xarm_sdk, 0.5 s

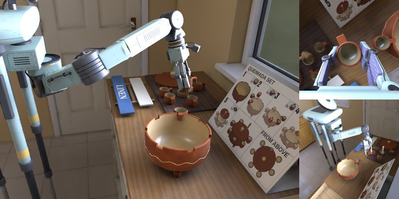R 785 -164 203, 25 -18 -95, -61 -80 0, 53. Base. Camera 420 -1077 629, 20 86 -47, 97 -22 1
arm.set_servo_cartesian([784.8, -163.7, 202.8, -179.8, -18.0, -37.4])
arm.set_gripper_position(373)
base.move(0.0, 0.0, 0.0)

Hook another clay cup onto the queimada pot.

arm.set_servo_cartesian([691.1, -243.9, 202.3, -180.3, -17.3, -36.7])
arm.set_gripper_position(306)
base.move(0.0, -0.1, 0.0)
